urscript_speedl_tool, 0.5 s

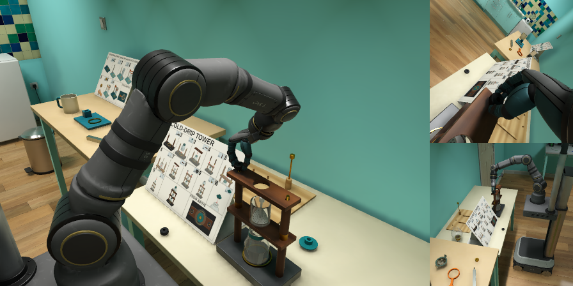R 59 410 713, -4 100 -4, -67 0 74, 21, tips 13 20 105, 18 54 106, 3 54 105. Base. Camera 708, -1 44 90, 100 1 0

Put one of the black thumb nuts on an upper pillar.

speedl(in_tool([0.000, -0.001, 0.007, 0.00, 0.00, 0.00]), a=5)
rq_move(238)
set_thumb([-0.001, 0.010, -0.004])
set_index([-0.001, -0.006, -0.003])
set_middle([0.001, -0.002, 0.000])
set_base([0.000, 0.000, 0.000])
